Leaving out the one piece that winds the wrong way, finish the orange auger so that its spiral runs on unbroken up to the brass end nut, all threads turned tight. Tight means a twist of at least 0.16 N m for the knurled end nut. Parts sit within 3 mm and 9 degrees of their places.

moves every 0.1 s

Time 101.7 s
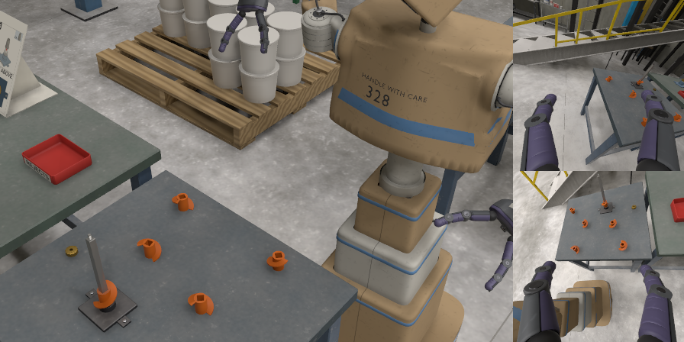C539 R491688600477573436426530560126t500426646i500574647e539663686 L601718452416529455447464577126t500575646i500426647e702728500

R500499500t500501500i500499500 L500499500
R497499499499502498500t500512500i500488500e493501500
R492498497497506495500e482504500
R484499494494512491500t500511499i500489499e470509500 L500499501
R477500490491519486500t500507499i500490499e457513497
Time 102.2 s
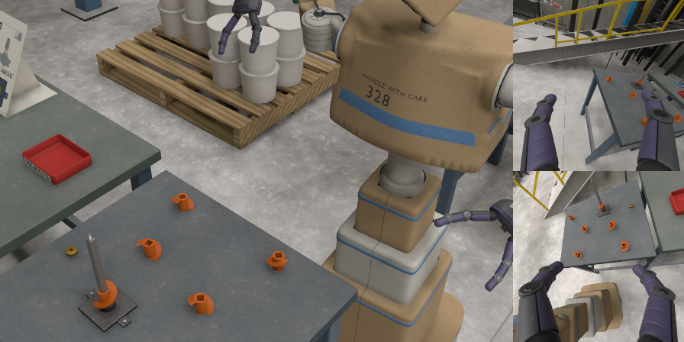C539 R486688598477571434438541567105t500439646i500560647e532665686 L601718452416529455447464577126t500575646i500426647e702728500

R475501488489522483500t500506500i500489500e461512495
R474502487489523482500t500505500i500488500e471504493
R474505487490523481500t500506500i500488500e477500494
R475507487491523481500t500507500i500488500e479498494
R476509488491523482500t500508500i500488500e480500493
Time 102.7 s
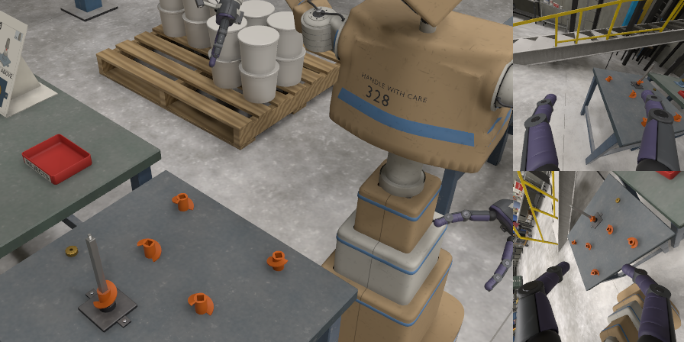C539 R473690591474568432481566573080t500448646i500545647e516667683 L601718452416529455447464577126t500575646i500426647e702728500

R476511488491523482500t500508500i500488500
R477514488491523482500t500508500i500495500
R478515489492523482500t500508500i500495500
R479517488492524482500t500508500
R480519488492524482500t500501500
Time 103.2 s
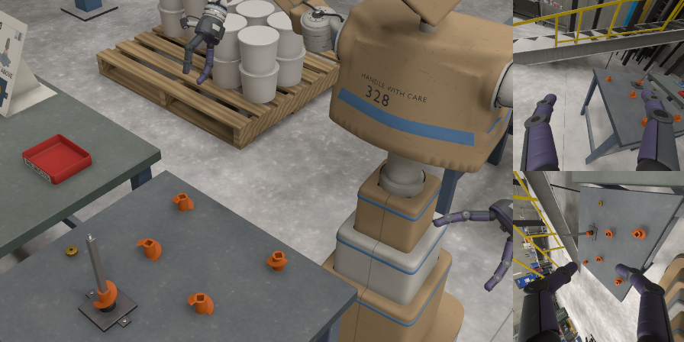C539 R460699584468568434539573556056t500461646i500534647e505668678 L601718452416529455447464577126t500575646i500426647e701728500

R482522488493524482500t500507499i500487497
R483524489493524482500t500505500i500499500
R484526489493525483500i500502500
R486527490494526483500
R488528490494526484500
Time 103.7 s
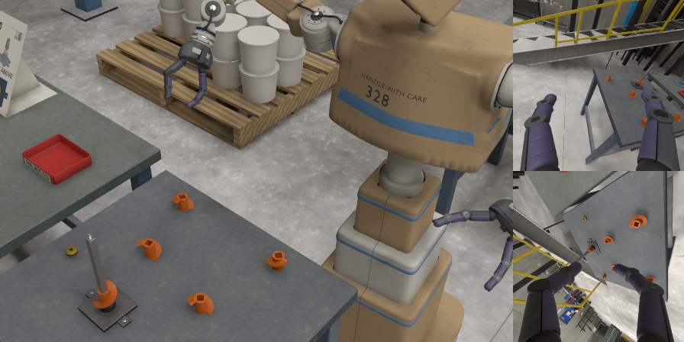C539 R451713578464572441579557521049t500466646i500532646e494670670 L601718452416529455447464577126t500575646i500426647e702728500

R489530490494526485500
R490533490494525486500
R492534490494525487500
R495535490494525488500
R496536491495526488500
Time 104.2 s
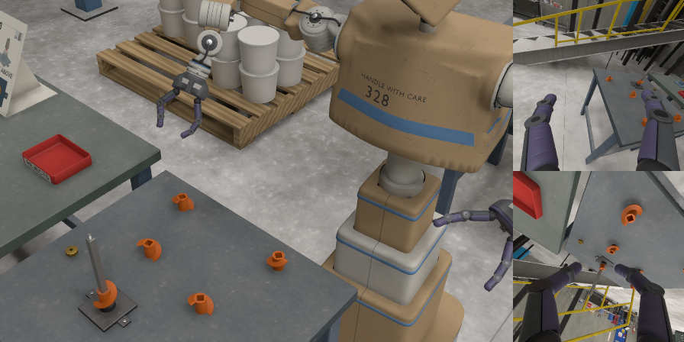C539 R445733572458577452591534475050t500466646i500533646e483676660 L601718452416529455447464577126t500575646i500426647e702728500

R498537492494527489500
R500539491494527490500
R502539491493527492500
R504541491492529493500
R507540491491528495500
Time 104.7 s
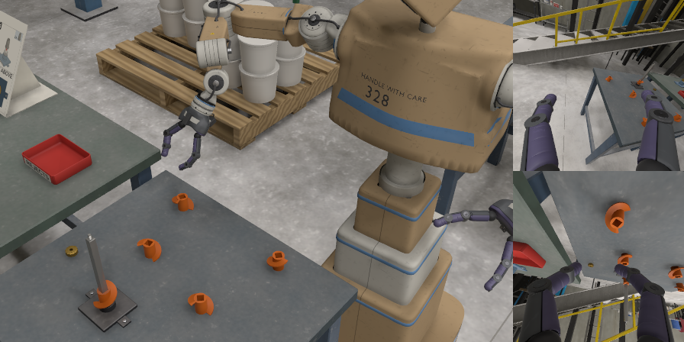C539 R445754567450579465570513430050t500466646i500533646e475689646 L601718452416529455447464577126t500575646i500426647e702728500

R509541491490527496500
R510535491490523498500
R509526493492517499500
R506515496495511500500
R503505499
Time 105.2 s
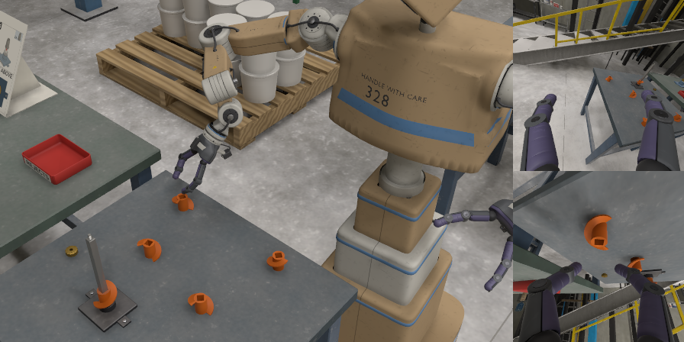C539 R449769563442577472544500410050t500466646i500533646e473703635 L601718452416529455447464577126t500575646i500426647e702728500

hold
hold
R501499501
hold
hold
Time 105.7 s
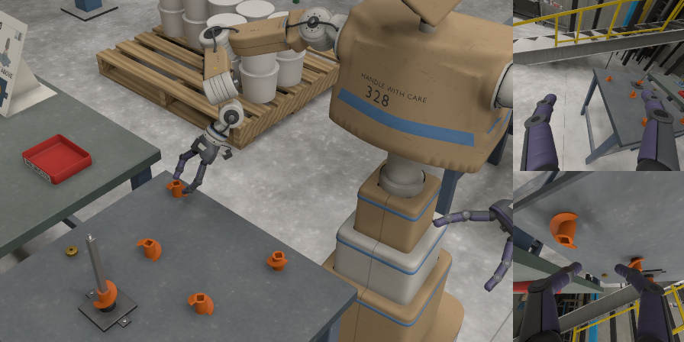C539 R449769564442576472544500410050t500466646i500533646e473703634 L601718452416529455447464577126t500575646i500426647e702728500

hold
hold
hold
R496496513500502500500
R491494526500503500500
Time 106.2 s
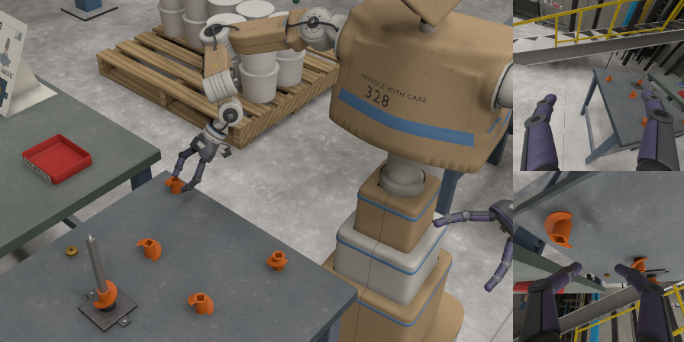C539 R448768567441577473542501409050t500466646i500533646e474702636 L601718452416529455447464577126t500575646i500426647e702728500

R489497532499504500500
R490502531499504500500
R494502520
hold
R500498500
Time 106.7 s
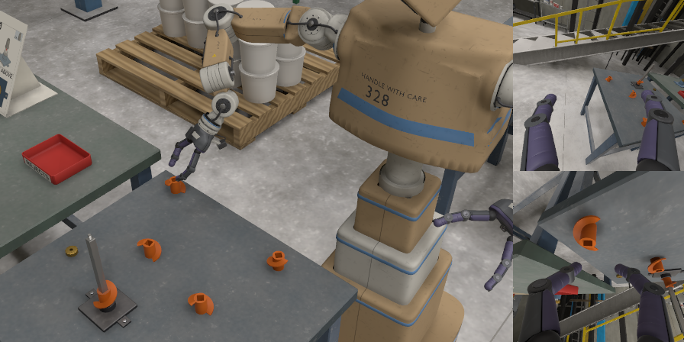C539 R444769577440576475538500408050t500466646i500533646e476694647 L601718452416529455447464577126t500575646i500426647e702728500

hold
hold
hold
R502498501
R502498502
hold
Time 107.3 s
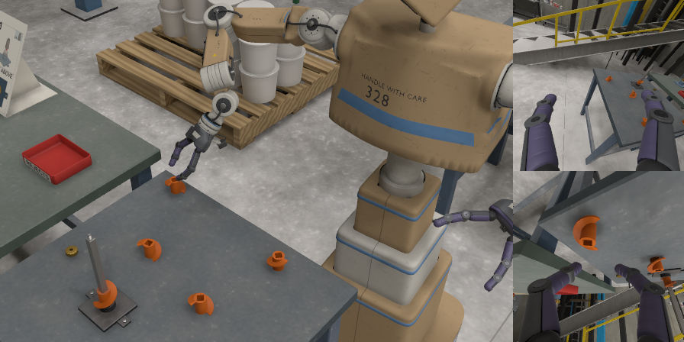C539 R444769577440576475538500408050t500466646i500533646e476694647 L601718452416529455447464577126t500575646i500426647e702728500

hold
hold
R499498505500501499500
R497497509
R496499512500502500500
R496501511
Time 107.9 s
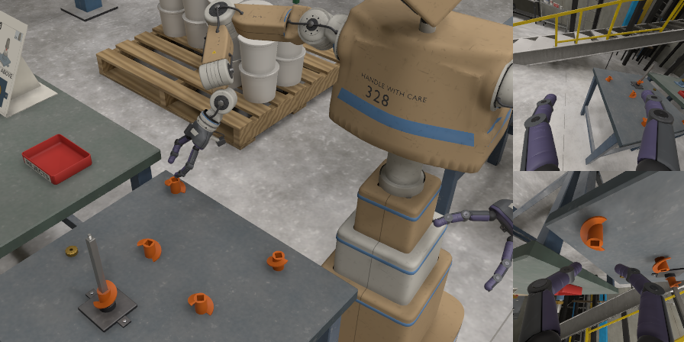C539 R443769581440577477536500407050t500466646i500533646e477692649 L601718452416529455447464577126t500575646i500426647e702728500

R497500507
hold
hold
hold
R501505501501501500500
R501513501
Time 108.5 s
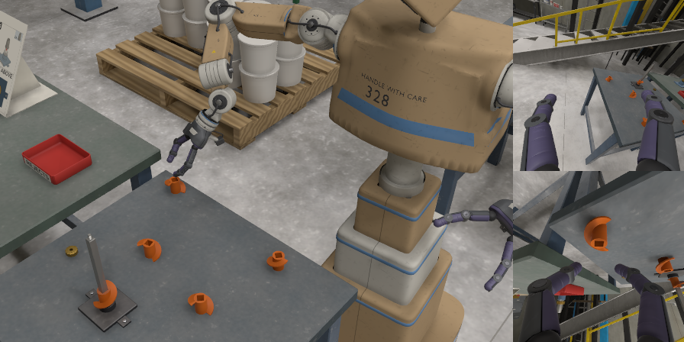C539 R442770582440577477536500407050t500466646i500533646e477691650 L601718452416529455447464577126t500575646i500426647e702728500

R501519501500500500500t500506499i500492499
R501520501t500504500i500496500
R501520501t500507499i500490499
R501517501t500503501i500498501
R501512501t500507499i500491498
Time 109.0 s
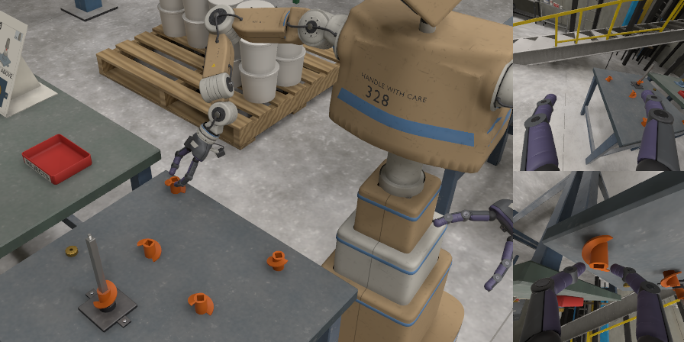C539 R442780582440577478536500407037t500472645i500526646e477696649 L601718452416529455447464577126t500575646i500426647e702728500

R501506501t500503501i500498501
Rt500504500i500496500
Rt500504500i500503501
Rt500505500
R501499500t500503499i500496499
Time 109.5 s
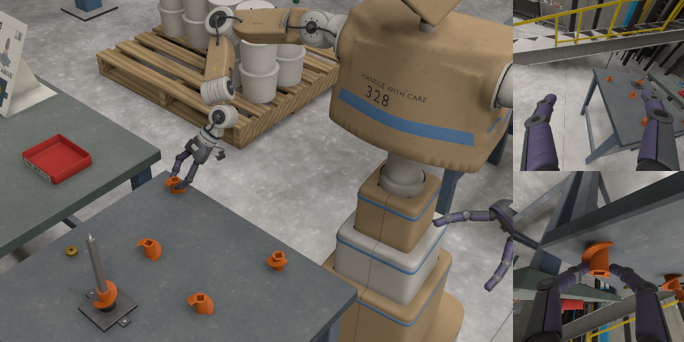C539 R442783582440577477536500407029t500479646i500524646e477697649 L601718452416529455447464577126t500575646i500426647e702728500

Rt500508497i500484495
Rt500515494i500474490
Rt500519492i500470487
hold
R501497501t500521491i500470487
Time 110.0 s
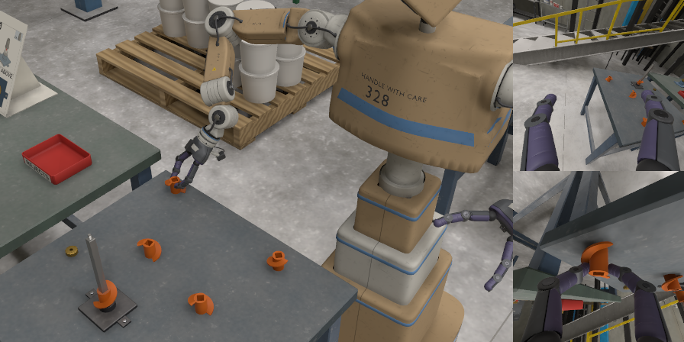C539 R442783582440577477536500407023t500480645i500520645e477697648 L601718452416529455447464577126t500575646i500426647e702728500

R501487502t500522490i500470486
R500474503500499500500i500469486
R497459512500496501500t500523489i500467484
R494448523500493500500
R492445532500491500500t500523490e521442532
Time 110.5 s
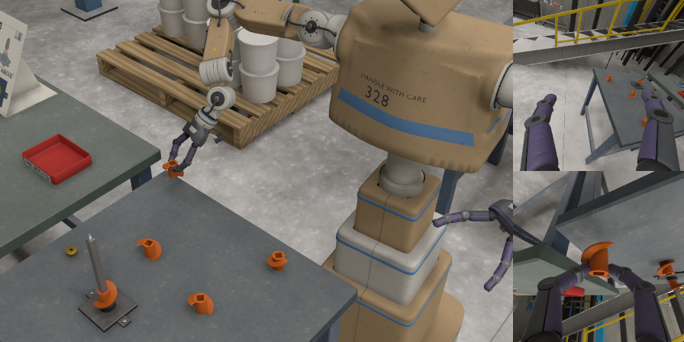C539 R441771586441577475539500408022t500481645i500520646e479683655 L600718452416529455447464577126t500575646i500426647e702728500

R492447535500490500500e532442533
R491449538500489500500
R490450540500488500500
R489451541500488500500
R488452543500488501500
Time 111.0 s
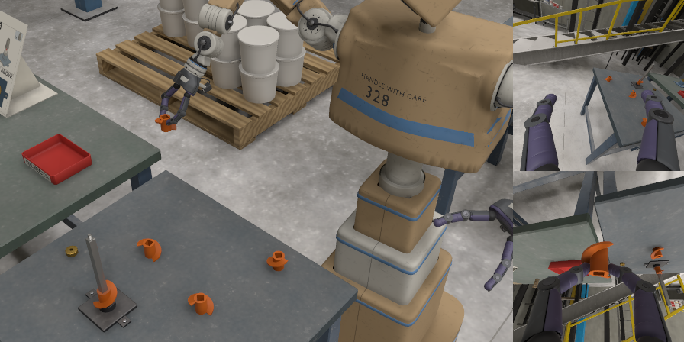C539 R435742607448577464558501419022t500481645i500520646e500656670 L601718452416529455447464577126t500575646i500426647e702728500

R488454544499488501500
R487456547499487500500
R487461550500488500500
R486466552500489501500
R485472556500490501500
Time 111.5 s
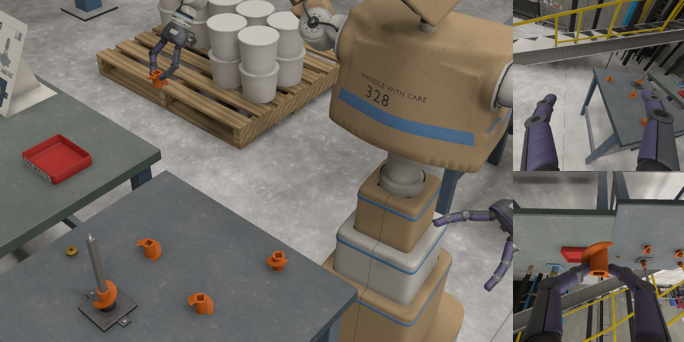C539 R428721632457577453574501433022t500481645i500520646e513647674 L601718452416529455447464577126t500575646i500426647e701728500

R486481556500491500500
R488490548500493500500
R492497534500496500500
R496499518
hold
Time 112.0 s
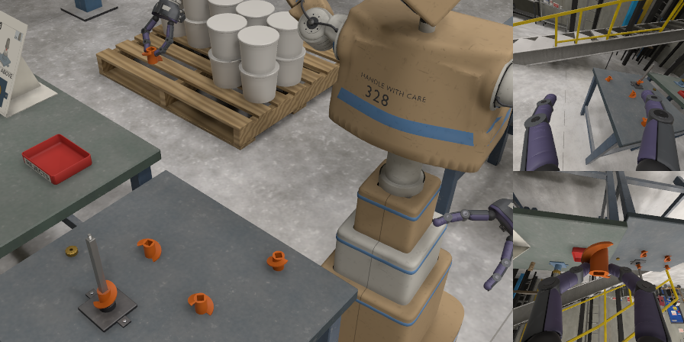C539 R422717653463577448581500442022t500481645i500520646e508651673 L600718452416529455447464577126t500575646i500426647e701728500

hold
hold
hold
hold
B499499502
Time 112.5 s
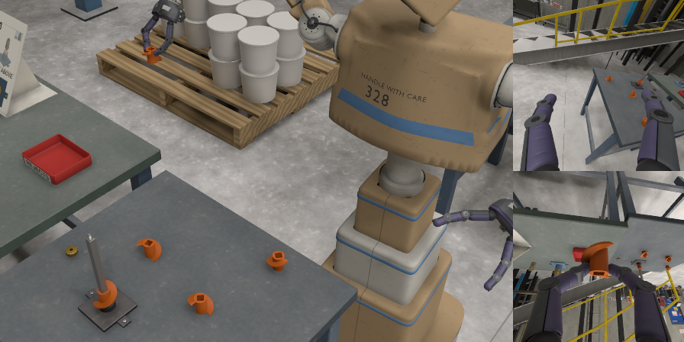C539 R422717653462577448581500441022t500481645i500520646e508650673 L600718452416529455447464577126t500575646i500426647e701728500

B497497506
B495494513
B492490521
B488486528
B486483535
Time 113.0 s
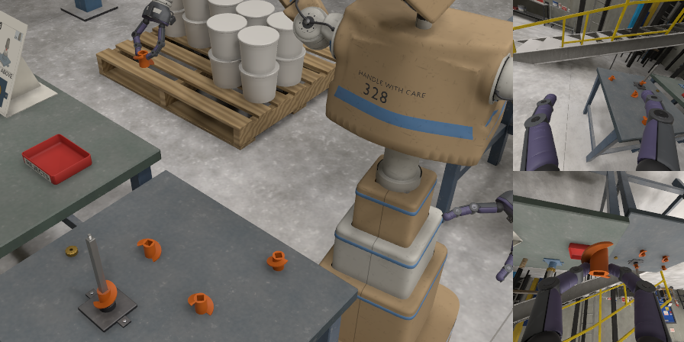C539 R416717646466577446585500447022t500481645i500520646e501650672 L608718458419529449441464573126t500575646i500426647e705728511

B483479542
B480476548
B479473553
B477470558
B475467564
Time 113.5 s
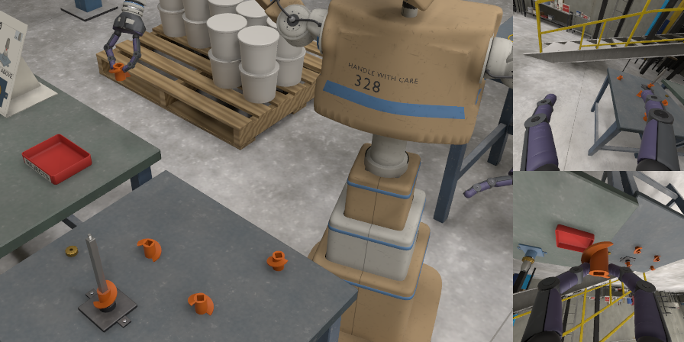C539 R401717626477577440594500465022t500481645i500520646e481650668 L626718479430529434428464560126t500575646i500426647e710728547

B472464571
B471462575
B470460578
B469459581
B467458583
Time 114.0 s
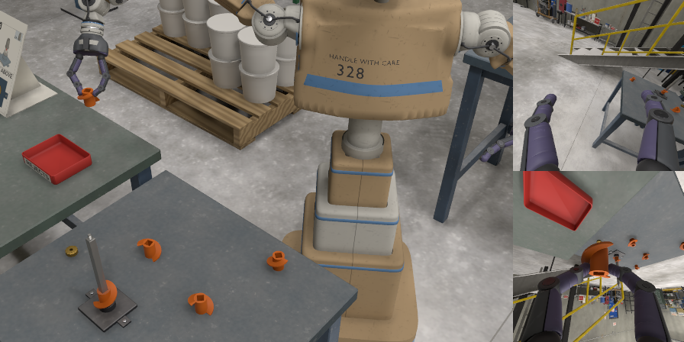C539 R387717592495577436600500493022t500481645i500520646e452650655 L644718514452529417414464537126t500575646i500426647e706728602

B467457584
B467456585
B468456585
B467455587
B467457585
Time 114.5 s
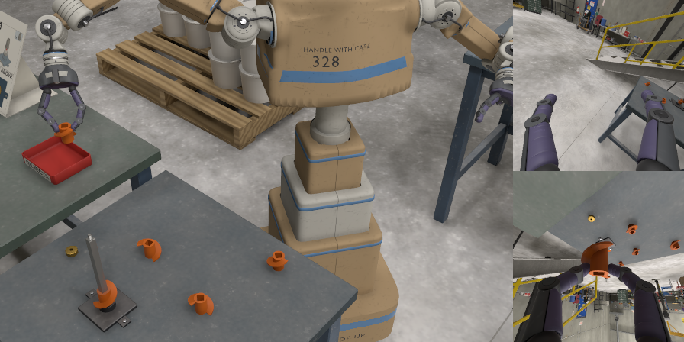C539 R383717551515577438597500524022t500481645i500520646e425650632 L651718558480529406407464509126t500575646i500426647e683728660

B468457584
B469458582
B470460578
B470460577
B471462573
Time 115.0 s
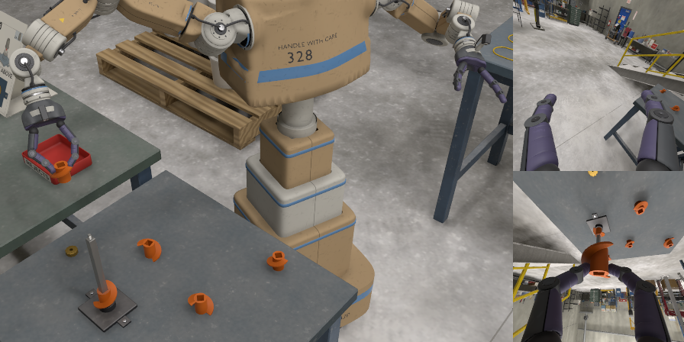C539 R391717513533577445586500552022t500481645i500520646e408650603 L646718598508529405409464481126t500575646i500426647e646728706

R500498501 B473465569
B476469561
B477471557
B479474552
B482478545
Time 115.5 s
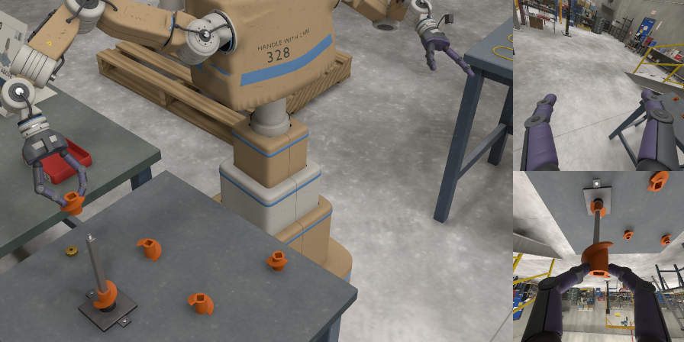C539 R403717489544577453573500569022t500481645i500520646e400650578 L634718626529529409415464462126t500575646i500426647e609728733

B484481539
B487484532
B490487525
B493491518
B496495511
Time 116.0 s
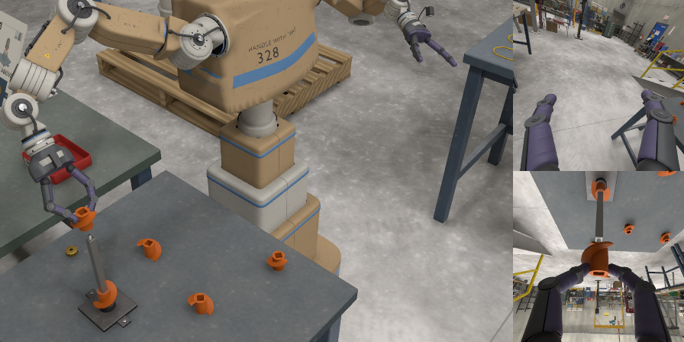C539 R411717478548577458566500575022t500481645i500520646e399650566 L627718638537529412419464454126t500575646i500426647e589728742

hold
hold
hold
hold
hold
